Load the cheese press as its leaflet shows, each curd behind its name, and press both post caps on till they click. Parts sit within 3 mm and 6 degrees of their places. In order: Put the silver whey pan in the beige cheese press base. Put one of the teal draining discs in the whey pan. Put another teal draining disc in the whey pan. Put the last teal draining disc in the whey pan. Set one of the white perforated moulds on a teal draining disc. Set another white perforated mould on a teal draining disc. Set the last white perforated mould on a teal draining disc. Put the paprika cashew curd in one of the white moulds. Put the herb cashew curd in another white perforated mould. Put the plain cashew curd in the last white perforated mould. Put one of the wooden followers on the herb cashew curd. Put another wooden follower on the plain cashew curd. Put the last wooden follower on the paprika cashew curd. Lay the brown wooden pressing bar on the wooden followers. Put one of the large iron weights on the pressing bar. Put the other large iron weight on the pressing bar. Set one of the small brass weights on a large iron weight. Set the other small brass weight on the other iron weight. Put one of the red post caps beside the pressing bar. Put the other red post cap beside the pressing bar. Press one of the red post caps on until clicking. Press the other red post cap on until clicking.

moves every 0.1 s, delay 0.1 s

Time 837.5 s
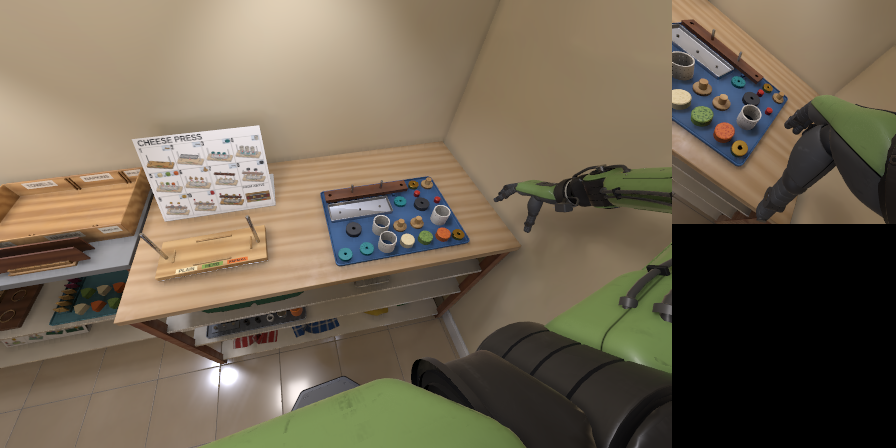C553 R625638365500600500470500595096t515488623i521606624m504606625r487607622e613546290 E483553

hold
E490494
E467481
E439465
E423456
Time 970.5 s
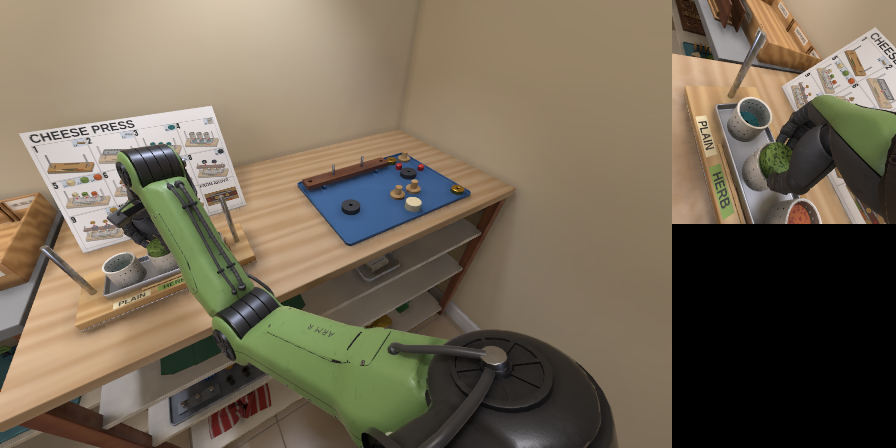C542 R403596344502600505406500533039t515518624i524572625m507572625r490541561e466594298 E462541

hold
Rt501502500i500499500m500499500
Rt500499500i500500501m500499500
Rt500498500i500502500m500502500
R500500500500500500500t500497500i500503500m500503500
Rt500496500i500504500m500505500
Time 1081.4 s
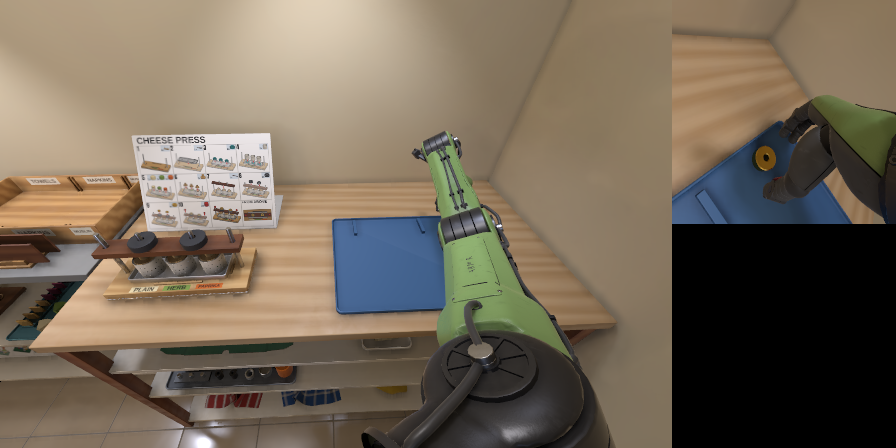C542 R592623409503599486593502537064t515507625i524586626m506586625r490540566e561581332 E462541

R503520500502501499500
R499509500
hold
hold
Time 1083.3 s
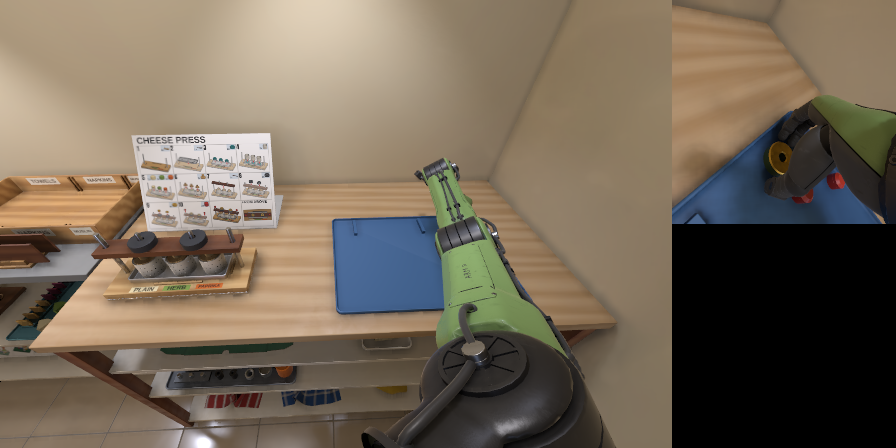C542 R594636409504599488593500536050t515514625i524579625m506579625r490540566e560584331 E462541

Rt500503500i500496500m500496500
Rt500504500i500495500m500495500
Rt500504500i500495500m500496500
Rt500504500i500495500m500495500
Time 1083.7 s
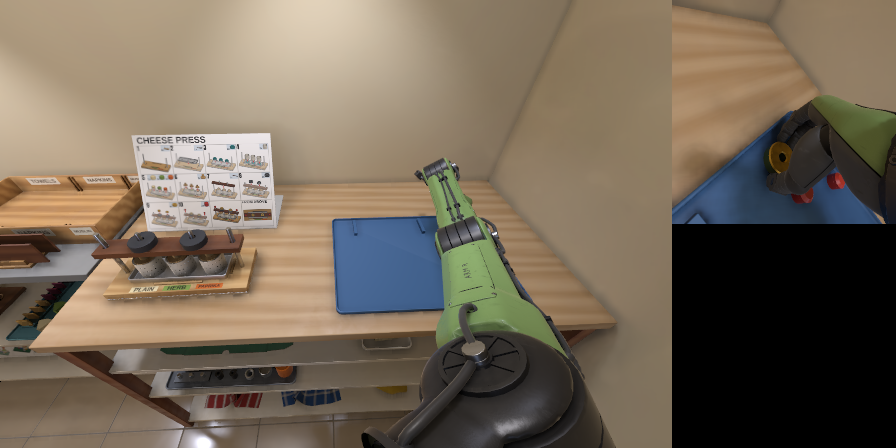C542 R594636409504599488593500536041t515519624i524574625m506574625r490540566e560584331 E462541

Rt500504500i500495500m500495500
Rt500503500i500499500m500499500
Rt500511498i499496499m500496499r500501498
Rt501520495i499493498m500493497r500500497
R500499500t502522495i499491498m500491497r500500497
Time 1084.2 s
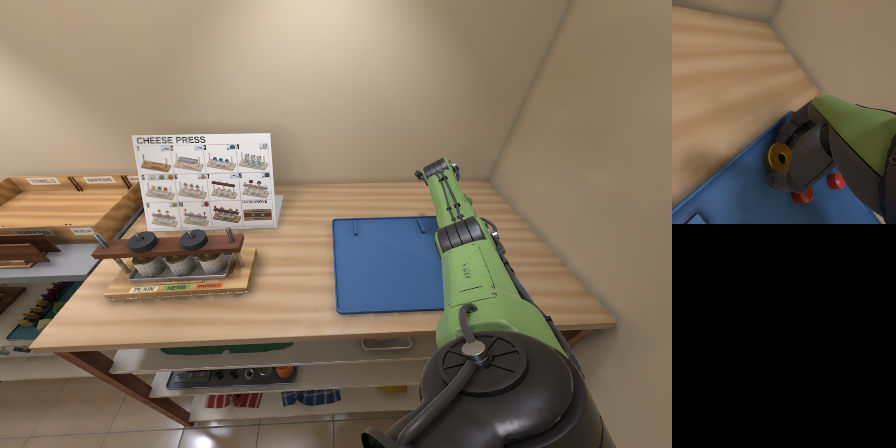C542 R594636409504599488593500536036t515521624i524571625m506572625r490541565e560584331 E462541

R499490500t502522494i499489497m500489496r500500497
R496478500500500499500r500500497
R484466500499498499500r500500497
R469460499498494499500r500500497
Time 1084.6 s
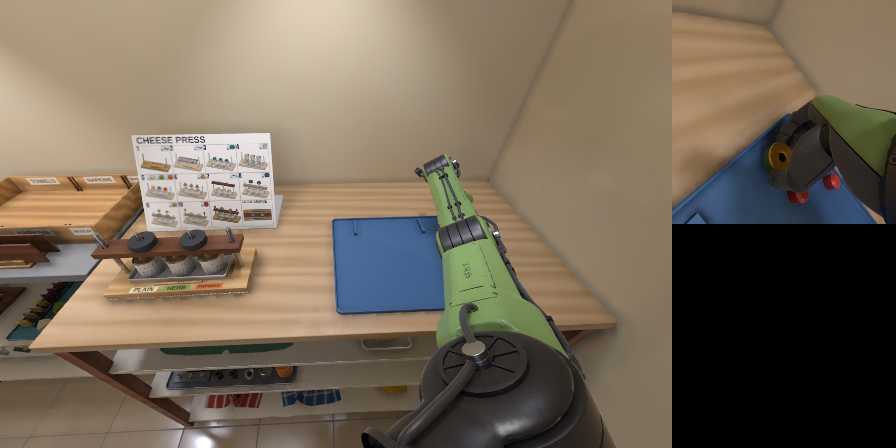C542 R593630409505599488593500536034t515522624i524571625m506572625r490540561e561584331 E462541

R453463498497490500500
R444470497497487500500i498489498r500501498
R439476496497484501500
R437479495498482502500
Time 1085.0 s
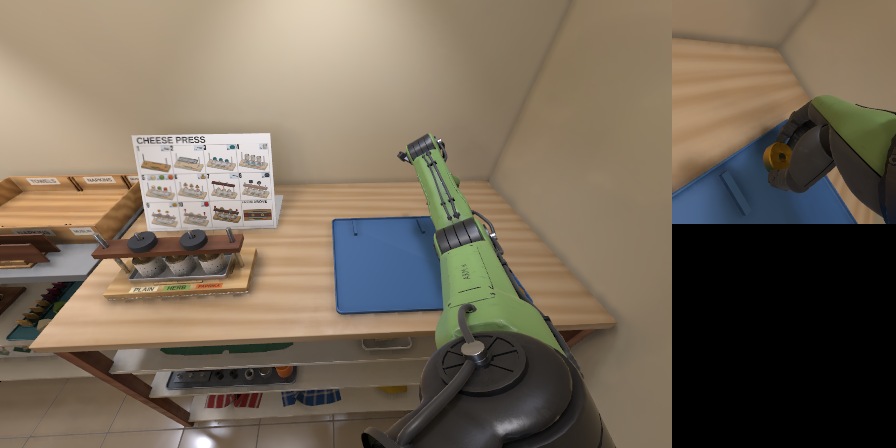C542 R574616409508599486587500550034t516522624i524571625m506572625r490541558e557587331 E462541

R435482495498479502500r500501499
R434484494499477502500
R434485493499475502500
R434486492500474502500r499501499
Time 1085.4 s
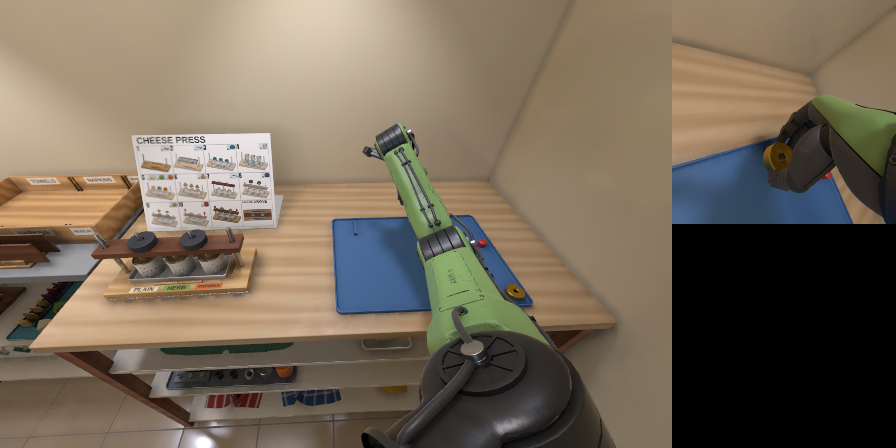C542 R547609406510599487567503574034t516522624i524571625m506572625r490542557e549592331 E462541

R435486492500473502500
R436487490500473501500
R436486489501473501500
R436486488501473502500
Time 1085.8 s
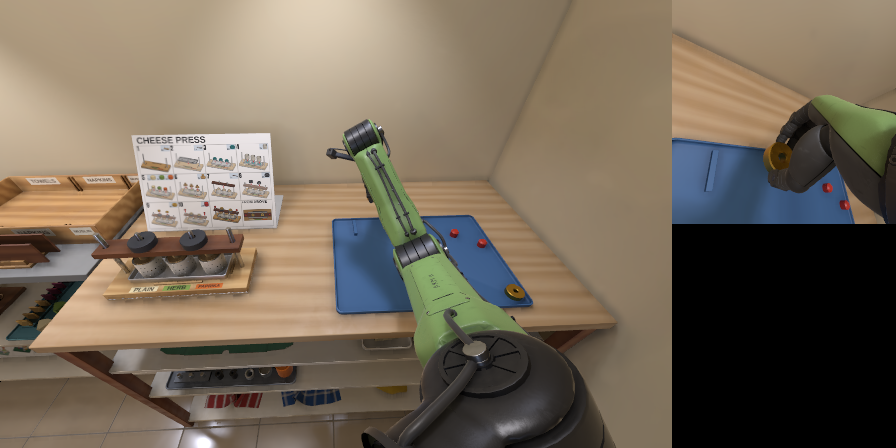C542 R521604402513599491534504594034t516522624i524571625m506572625r489543556e536597331 E462541

R436486486500474502500
R435487485500474502500
R436487483500475502500
R436486482500475502500
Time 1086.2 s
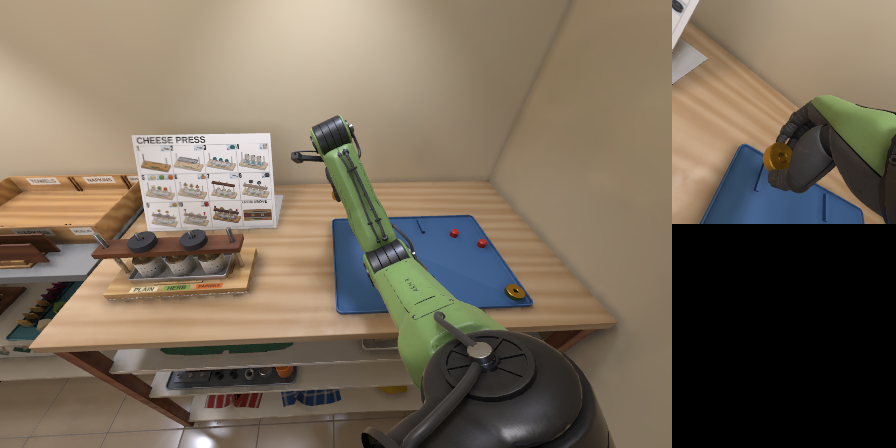C542 R494598397513599497496503600034t516522624i524571625m506572625r489543556e520598330 E462541

R437486481499476501500
R437486481499476501500
R437486480499477501500
R437486479500478501500
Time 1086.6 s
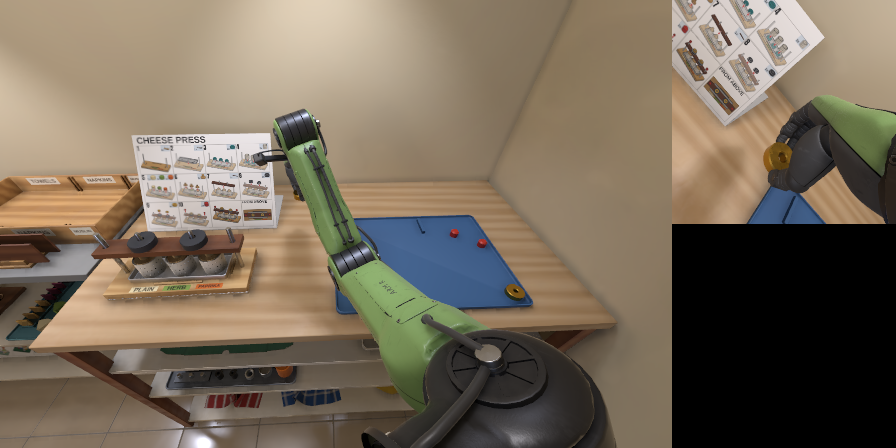C542 R469593389512599501462504592034t516522624i524571625m506572625r489543556e502595327 E462541

R438486478500478501500
R438487477500479501500
R438487476500480501500
R438487476500481502500
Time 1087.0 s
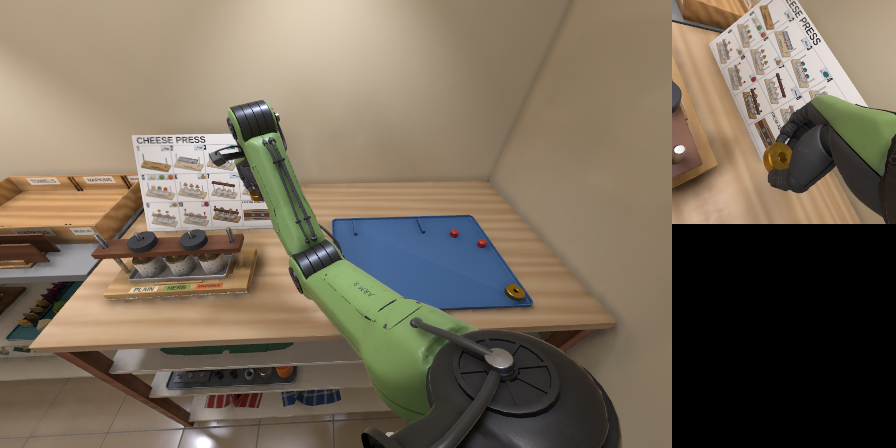C542 R443588380511599504435504576034t516522624i524571625m506572625r489543556e485589321 E462541

R439487475501482502500
R439488475501483502500
R439490474502484502500
R440492473502485502500
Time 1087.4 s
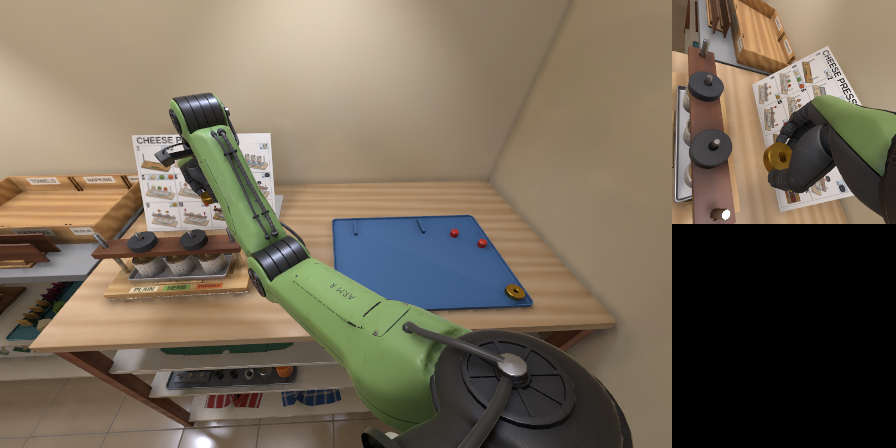C542 R418583370508599507418502557034t516522624i524571625m506572625r489543556e471579314 E462541

R440496472502486502500
R441500473502488502500
R447511476502490502500
R457520480501491500500
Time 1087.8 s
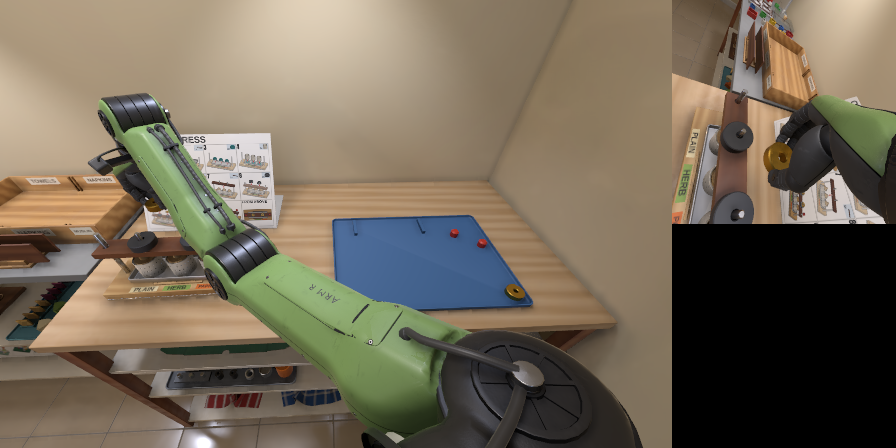C542 R393582360504599511408499540034t516522624i524571625m506572625r489543556e462569307 E462541

R474525488500494499500
R489522495
R498514500
R500505500
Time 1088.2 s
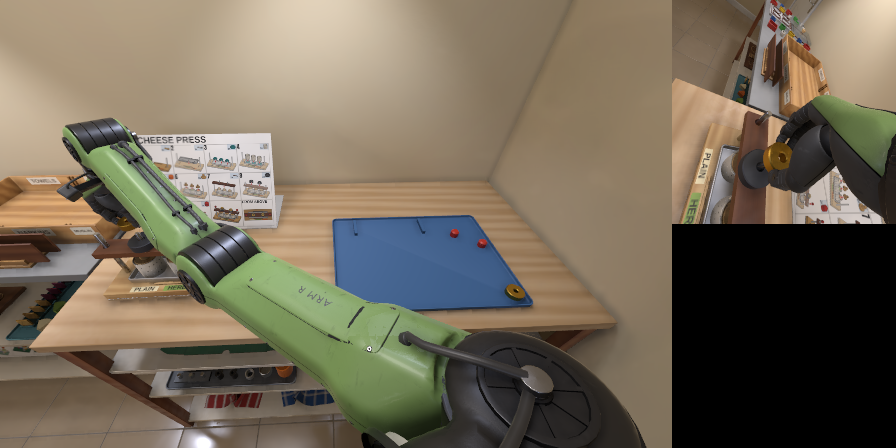C542 R383591355504599512406500533034t516522624i524571625m506572625r489543556e460568305 E462541

R501500500500500500500
hold
R500500500
R500501500499501500500
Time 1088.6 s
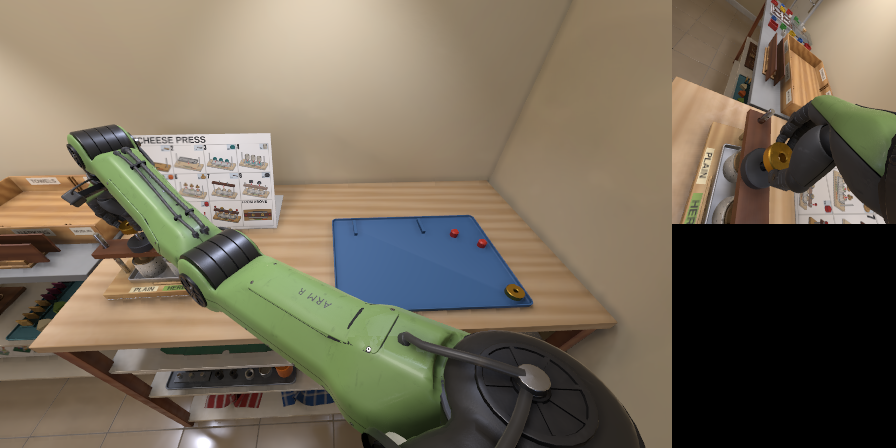C542 R383592355504599512406500533034t516522624i524571625m506572625r489543556e460569305 E462541

R501503500499502501500
R501503501499503501500
R501504501498503501500
R500505500
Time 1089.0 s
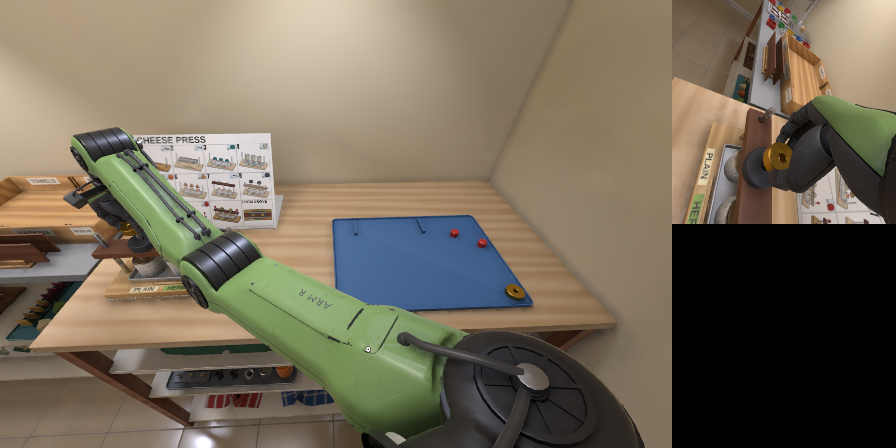C542 R383593355504599510407500536034t516522624i524571625m506572625r489543556e461570305 E462541

R500507500
R500508500
R501509500500499500500
R501511499
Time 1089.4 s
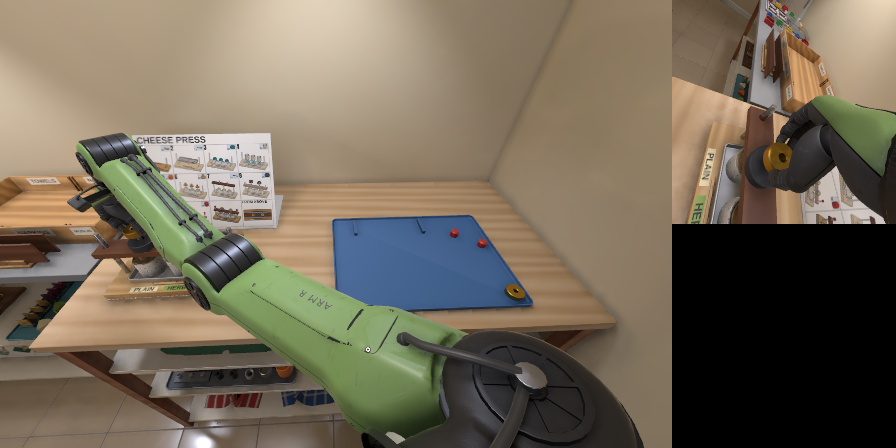C542 R383596356503600509407500536034t516522624i524571625m506572625r489543556e461572305 E462541

R500511500
hold
R500502500
hold
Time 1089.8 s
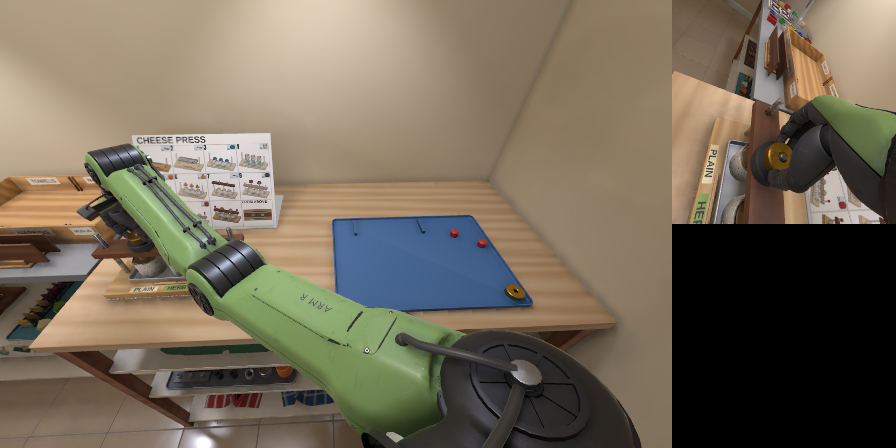C542 R383600356503600509407500536034t516522624i524571625m506572625r489543556e461574304 E462541

hold
hold
hold
R501501500
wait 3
Rt500511498i499494499m500494499
Rt500499500i500499500m500499500
Rt500499500i500501500m500501500
Rt500498500i500503500m500503500
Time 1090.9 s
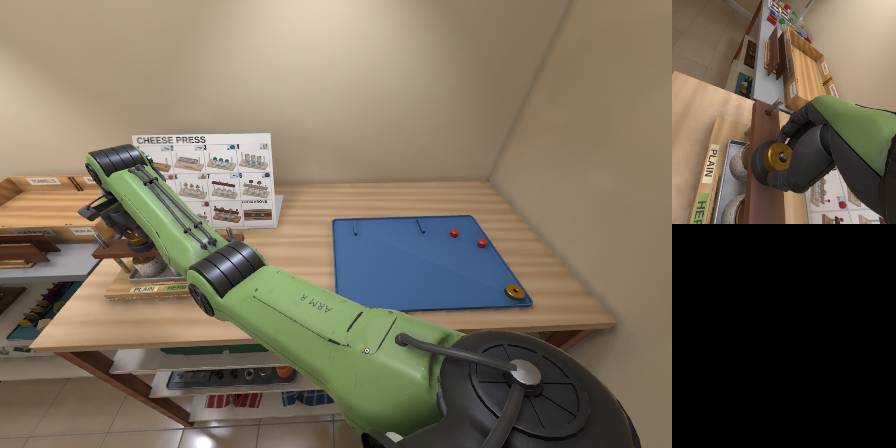C542 R383600356503600509407500536037t516521624i524572626m506573625r489543556e461574304 E462541

Rt500497500i500504500m500504500
Rt500494500i500506500m500506500r500499502
Rm500504500r501498506
Rr501497507
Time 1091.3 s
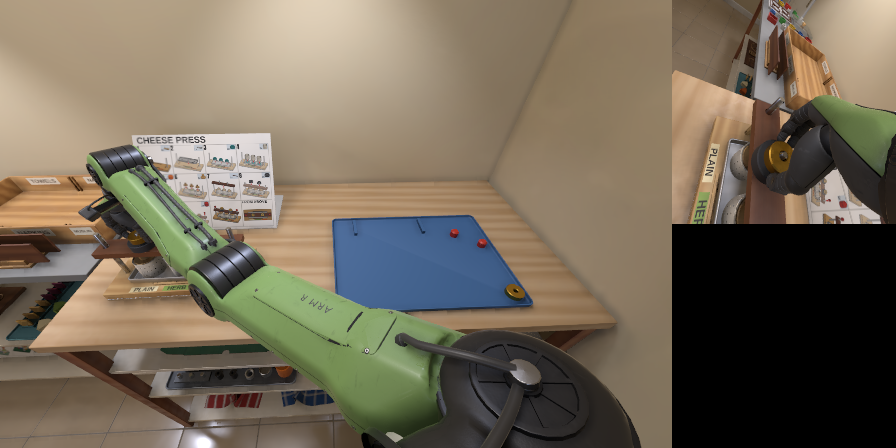C542 R384600356503600509407500536048t515516624i524578626m506579625r490542558e461574304 E462541

Rr500498506
Rr500500504
R500494500r500500503
R500484500
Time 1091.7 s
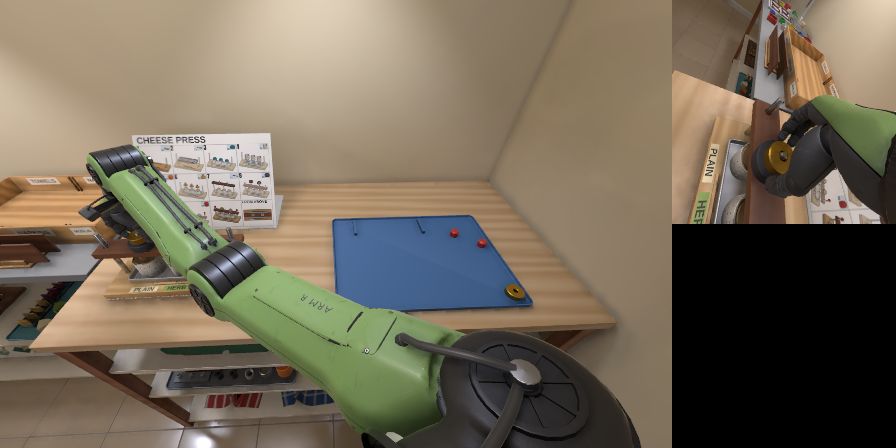C542 R384600356503600509407500536050t515514624i524579626m506579625r490540565e461574304 E462541

R509475504499504500500r500500501
R526473510496509501500
R544482518494514501500
R556497522493517499500
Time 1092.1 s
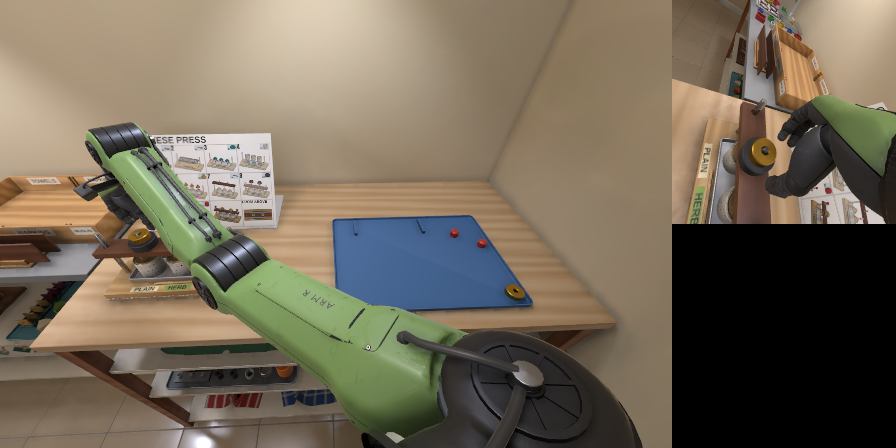C542 R393590359503600504411500546050t515514624i524579626m506579625r490540566e464575308 E462541

R562508524493518498500
R563513524493519497500
R563515524494520497500
R563515523495520497500
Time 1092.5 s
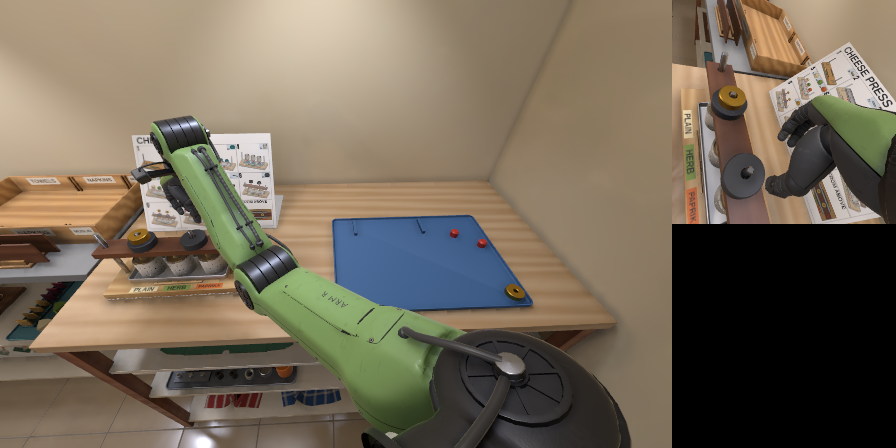C542 R419594369505600494427508568050t515514624i524579626m506579625r490540566e475587314 E462541

R564517522496521498500
R564516522497522498500
R565517521498523498500
R565516520500524498500
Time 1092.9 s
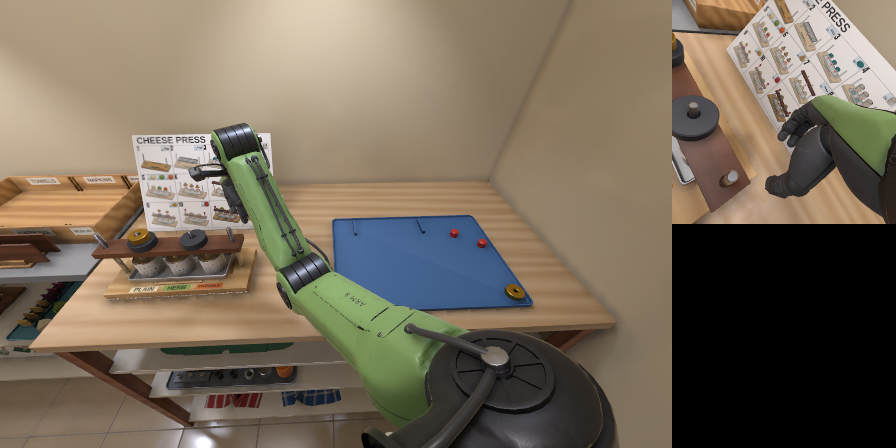C542 R445601377505599488453513587050t515514624i524579626m506579625r490540566e490597319 E462541

R563516519501524499500
R559514517501523499500
R549512513501519498500
R536509509502513498500
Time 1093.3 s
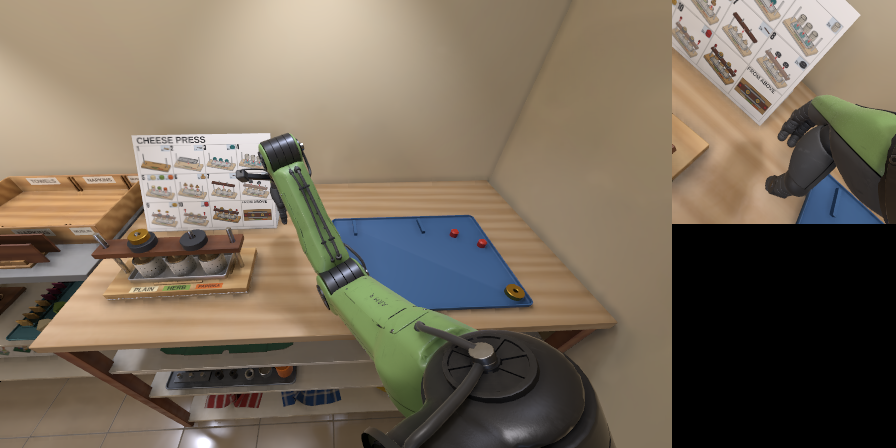C542 R468607384502599488483512598050t515514624i524579626m506579625r490540566e506604322 E462541

R522506506502508499500
R510502503
hold
hold
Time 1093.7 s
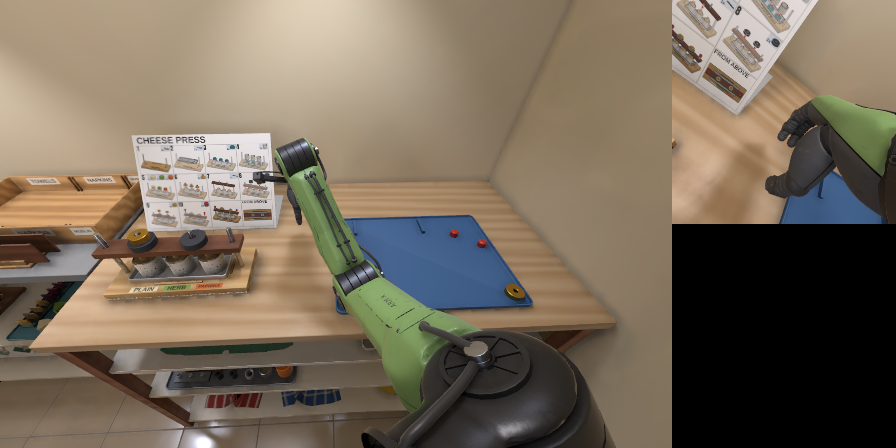C542 R474608386502599490490510599050t515514624i524579626m506579625r490540566e511605323 E462541

hold
B500500497
B500500488
B500500474
R501500500 B500500459
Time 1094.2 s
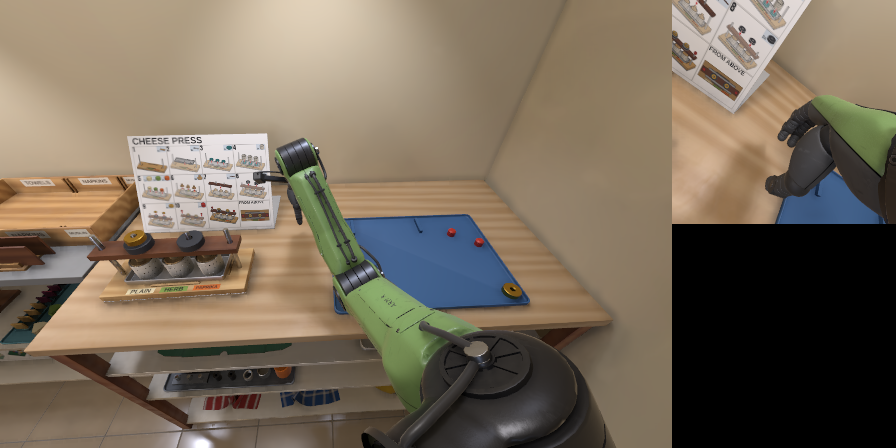C542 R474608386502599490490510599050t515514624i524579626m506579625r490540566e511605323 E462541

R502500500 B500500447
B500500437
B500500430
B500500424
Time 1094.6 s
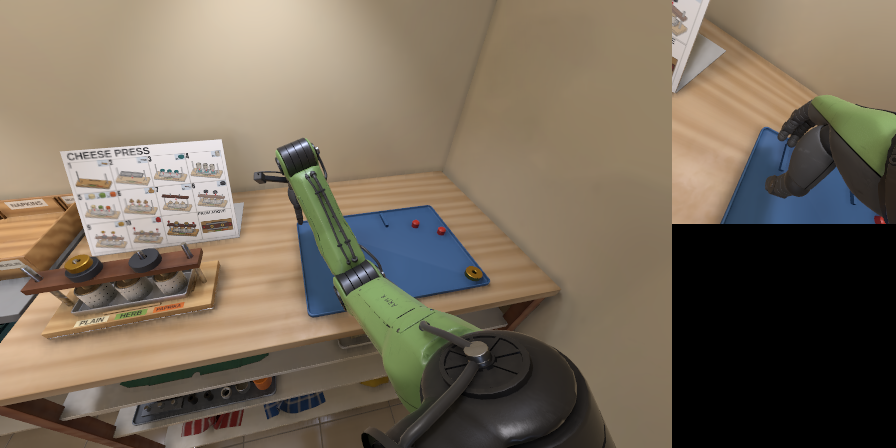C542 R475608386502599490490510599050t515514624i524579626m506579625r490540566e511605323 E462541

R501500500 B500500422
B500500422
B500500425
B500500430
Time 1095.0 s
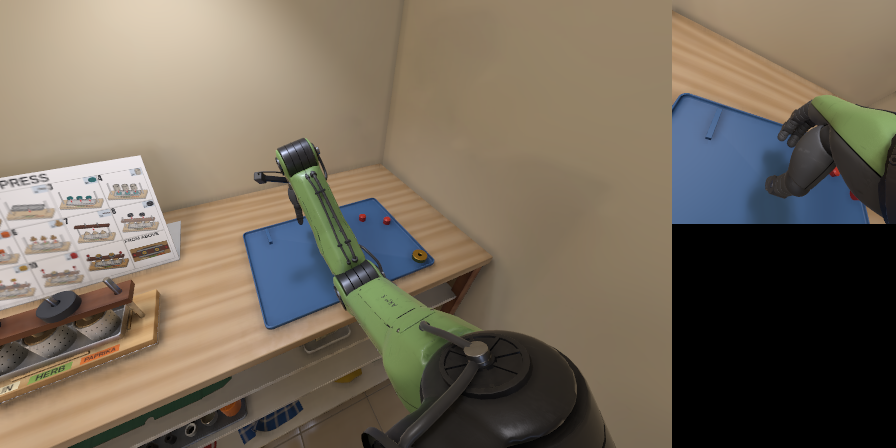C542 R475608386502599490490510599050t515514624i524579626m506579625r490540566e511605323 E462541

B500500438
R499499499 B500500448
B500500460
B500500474
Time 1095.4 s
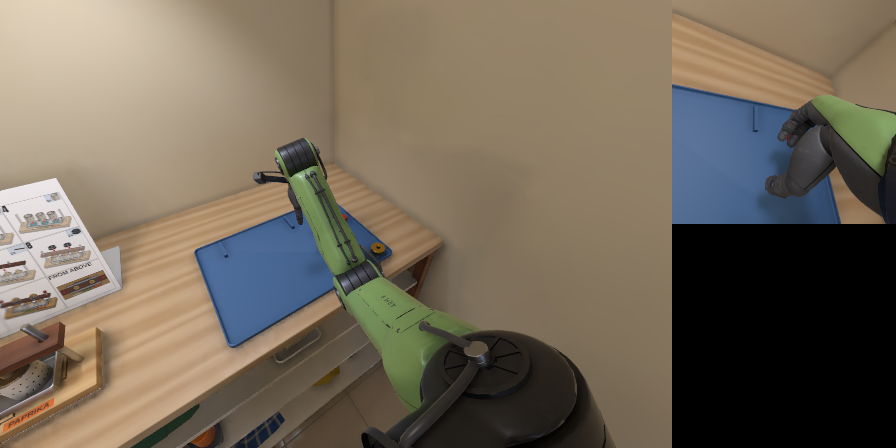C542 R474608386502599490490510599050t515514624i524579626m506579625r490540566e511605323 E462541

R499500500 B499500488
B492500497
R499500500 B478500500
R501499498 B464500500
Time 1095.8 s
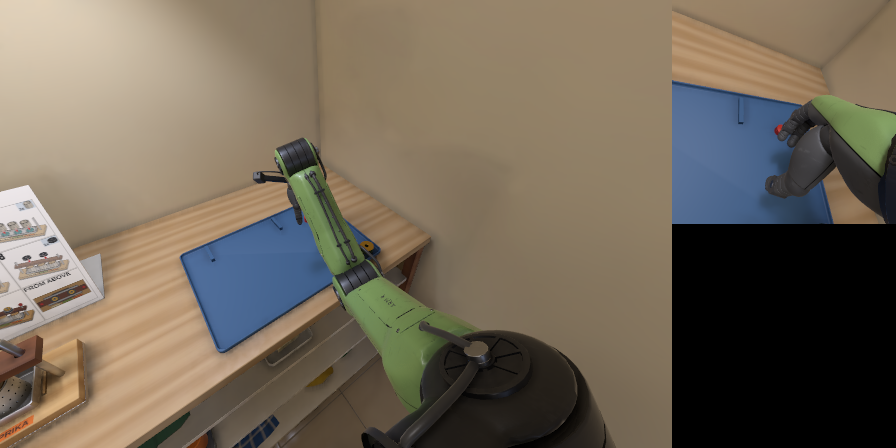C542 R474609385502599489490511599050t515514624i524579626m506579625r490540566e512605322 E462541

B459500500
R503497497500500500500 B464500500
R499501501 B479500500
hold
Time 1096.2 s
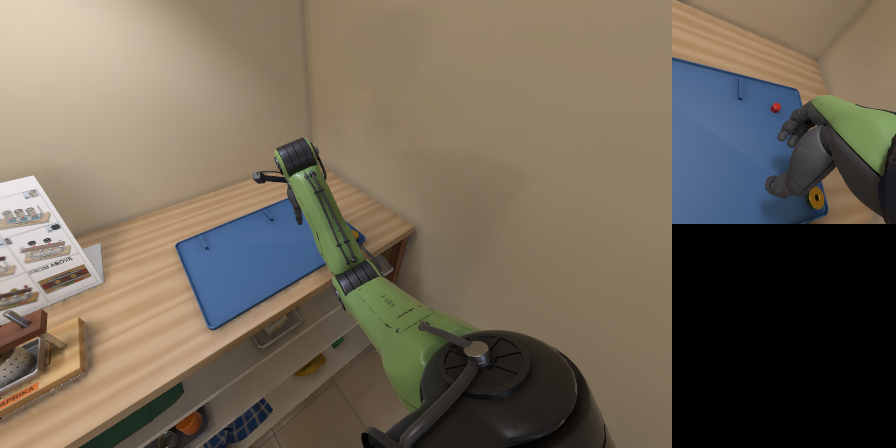C541 R474608386502599490490510599050t515514624i524579626m506579625r490540566e510605324 E462541

hold
hold
hold
hold
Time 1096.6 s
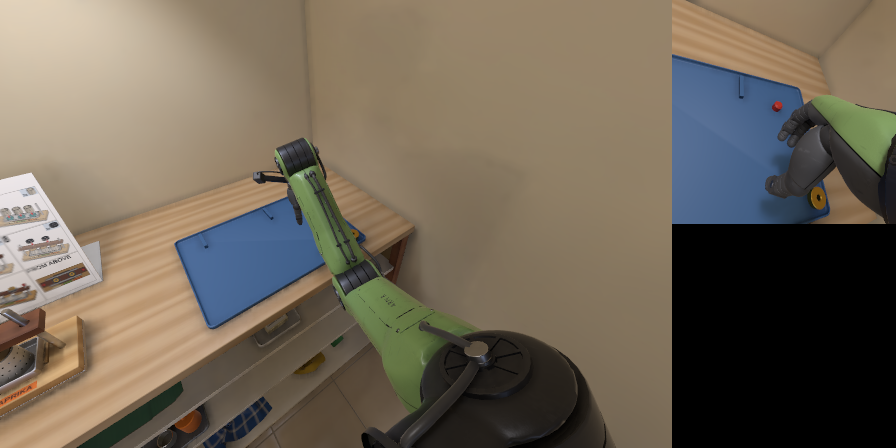C542 R474609386502599489490511599050t515514624i524579626m506579625r490540566e511605323 E462541

hold
hold
R509504502500504500500
R520507504500510500500
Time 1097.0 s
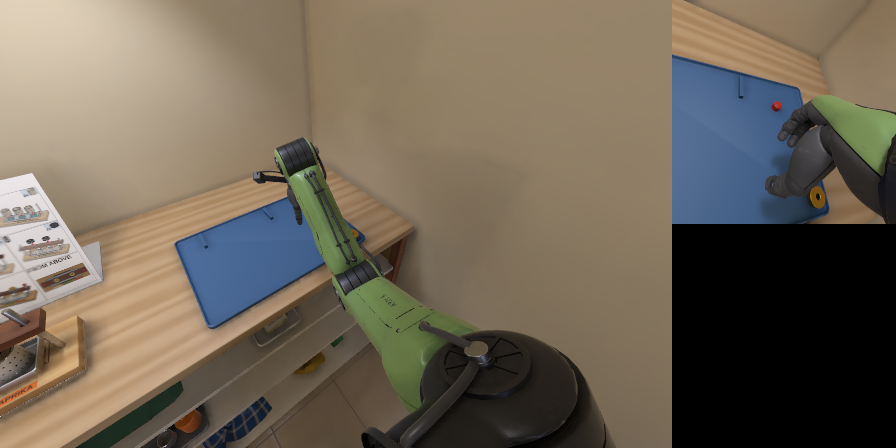C542 R475609386502599489492511599050t515514624i524579626m506579625r490540566e512605323 E462541

R534513507500516500500
R544517509501521500500
R552522511503524500500
R555523512505525499500
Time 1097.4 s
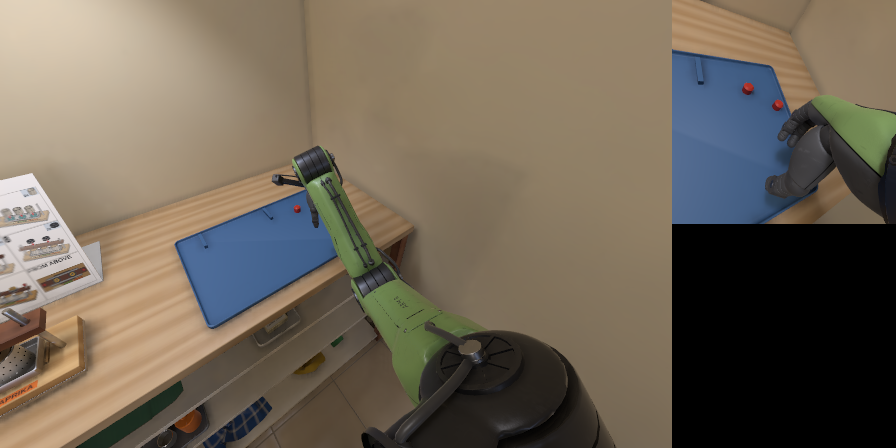C542 R492616389499600491520509598050t515514624i524579626m506579625r490540566e525609323 E462541

R554525511506522499500
R548526510507517498500
R531525506505509498500
R514522503
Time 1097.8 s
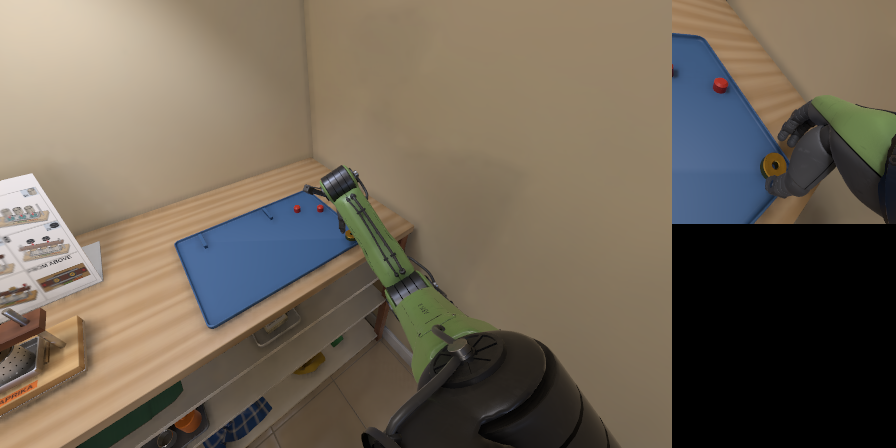C542 R510627394500600499543501590050t515514624i524579626m506579625r490540566e540612319 E462541

R503514500
hold
hold
R500499500
hold
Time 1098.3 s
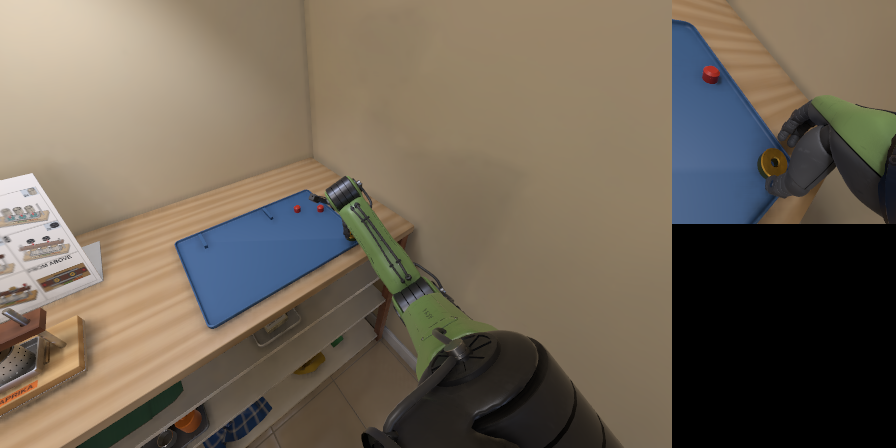C542 R511630394500600500543500590050t515514624i524579626m506579625r490540566e542613318 E462541

hold
R499499500
hold
R500499500
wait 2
R500507500t500503500i500498500m500498500
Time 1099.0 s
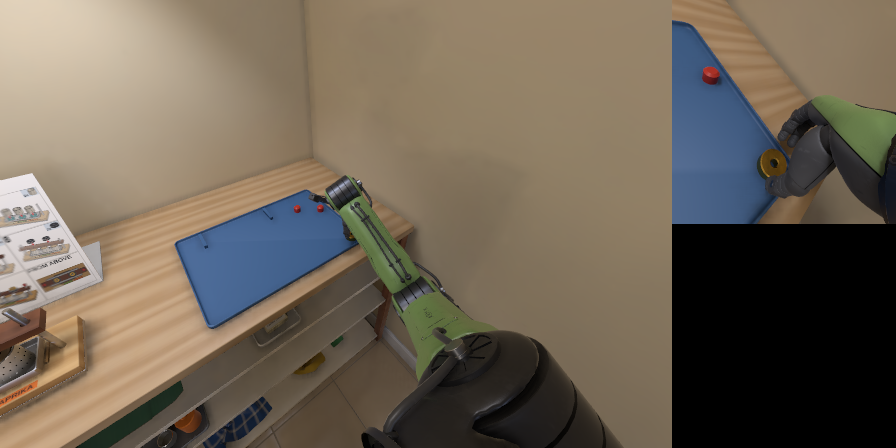C542 R511630394500600500543500590050t515514624i524579626m506579625r490540566e542613318 E462541

R500513500501499500500t500510499i499495499m500495499r500500498
R500512499t500504500i500498500m500498500r500500499
Rt500509499i500495500m500495499r500500498
R499500498500500500500t499496500i500501500m500501500r500500501
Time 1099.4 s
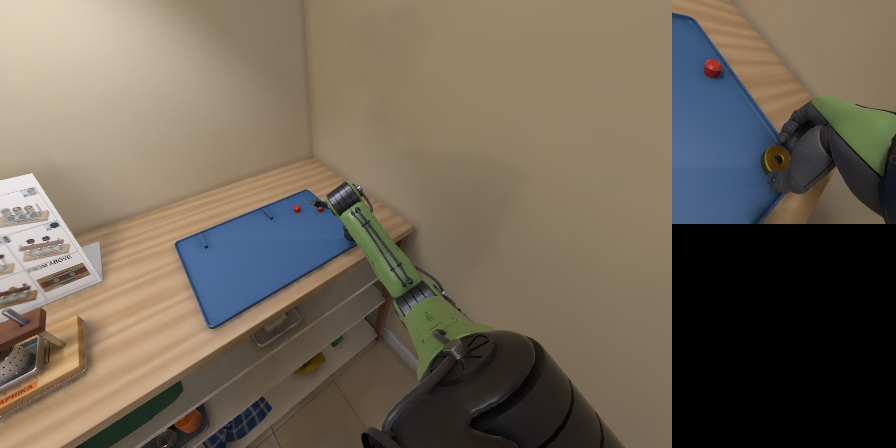C542 R512634394500600500542500591039t516521624i524575625m506575625r490540565e542614316 E462541

R498500496i500501500
R497501495500499500500
R497501495
R497502494500499500500
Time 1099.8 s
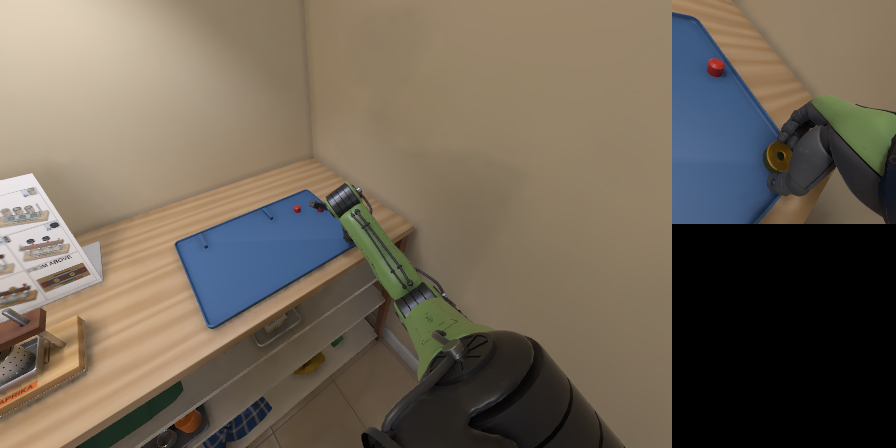C542 R511634393500600501542500591045t515517624i524577625m506577625r490540566e543615315 E462541

R497503494500499500500
R498504495
R498506496499499500500
Ri500497500m500497501
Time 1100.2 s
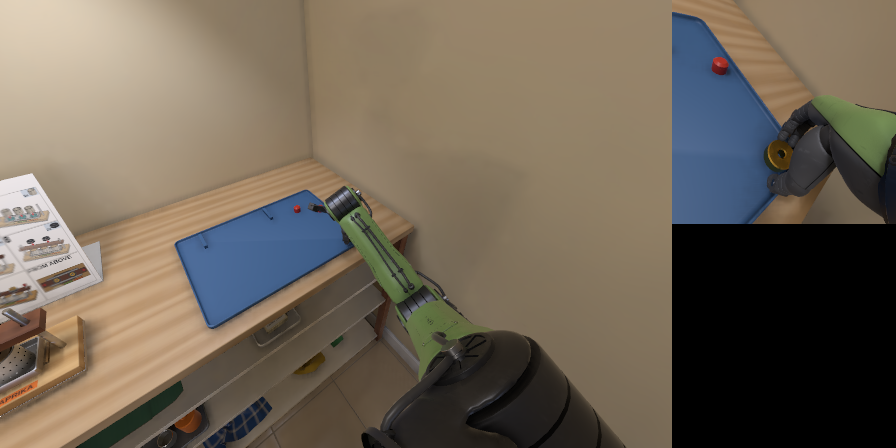C542 R510634391500600501540499592047t515517624i524579625m506579625r490540566e543616315 E462541

Ri500496500
Ri500495500m500496501
Rm500497500
Rm501498499
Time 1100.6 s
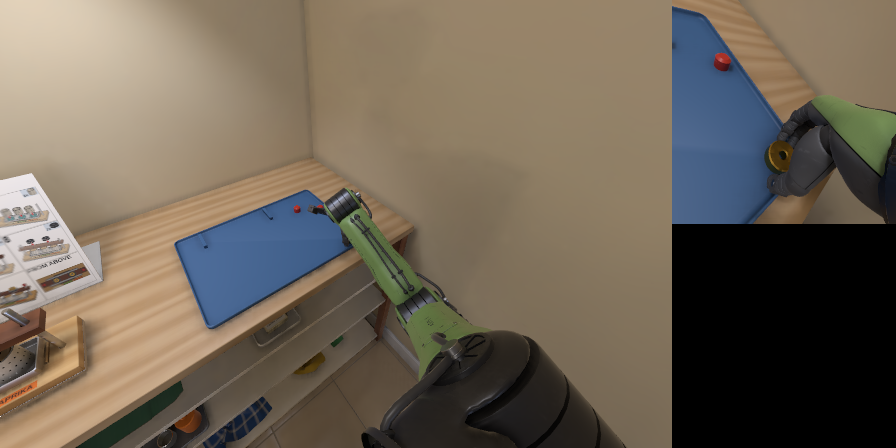C542 R510635390500600500540500592044t515517624i524576626m506576626r490540566e543616314 E462541

Ri499498500
Ri499499500
Rt500504501i500494500m500498500
Rm499499500
Rt500505500i500499500
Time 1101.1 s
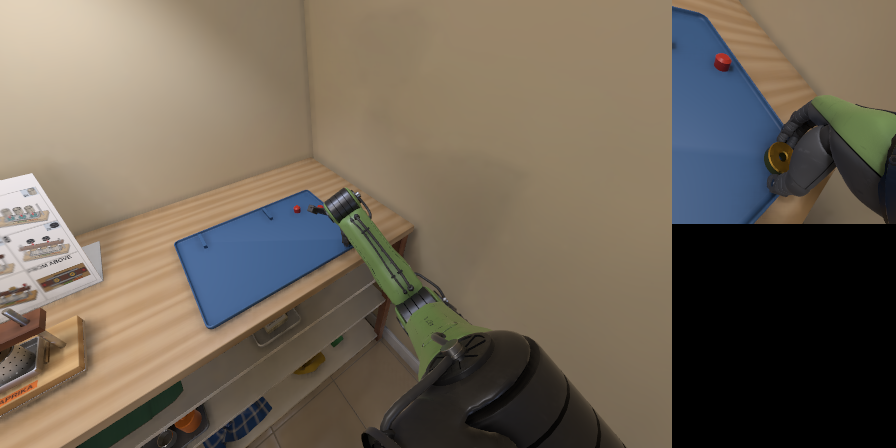C542 R510635391500600500540500592040t515518624i524573626m507574625r490540566e543616314 E462541

Rt500501500i500498500m500499500
Rt501507499i499495499m500496499r500500499
Rt501510498i499492498m500495498r500500497
R500497500t501511498
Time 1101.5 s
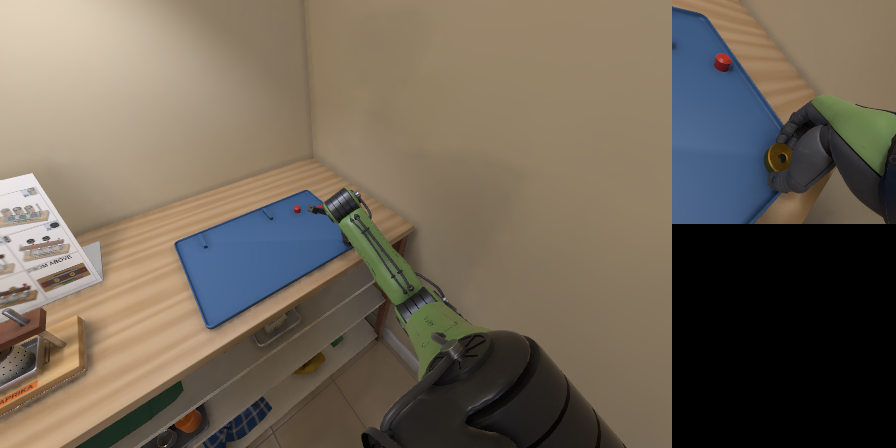C542 R510635391500600500540500592037t515520625i524571626m506573625r490540565e543616314 E462541

R499489500t501513498i499493499m500495499r500500497
R495479499500498499500t502515497i499492498m500495499r500500497
R484469497500492499500t502516496i499491498m500494498
R471466494499486499500t502518496i499490498m500493498r500500497
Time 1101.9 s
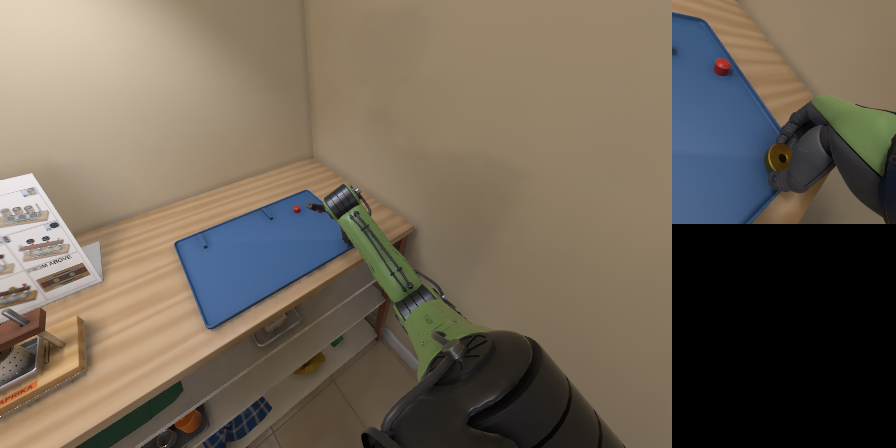C542 R508630390501600500538500592035t515521624i524571625m506572625r490540561e540615316 E462541

R458467492499481500500t502519495i499489497m500491497
R451471491499479501500t502521495i499488497r500501497
R452476490500479501500
R458481491500482501500
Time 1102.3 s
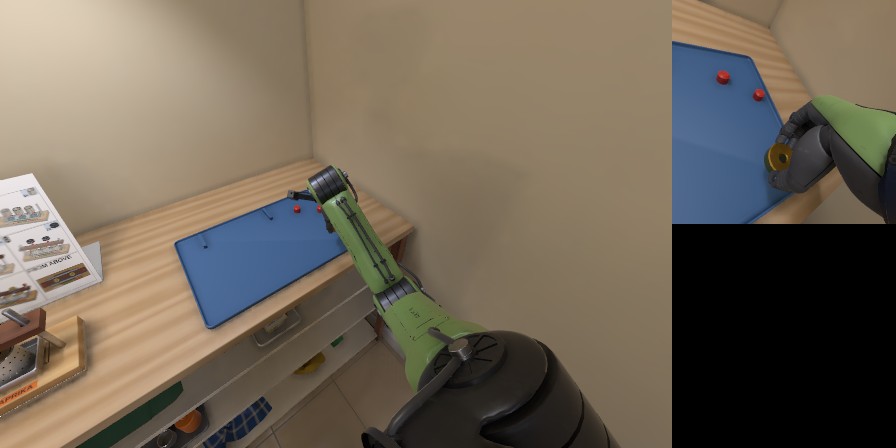C542 R491617387501600499512501599034t514522624i524570625m507572625r490541558e526613319 E462541

R468487493500486501500r500501499
R479492495500491501500
R490496497
R497498499r500501499
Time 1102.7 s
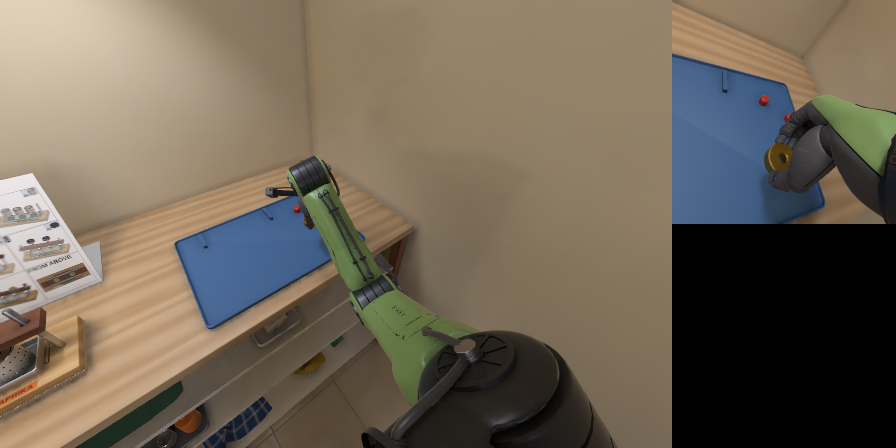C542 R480612384500600499494501600034t514522624i525570625m507572625r490542556e519612319 E462541

hold
hold
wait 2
R500500499
hold
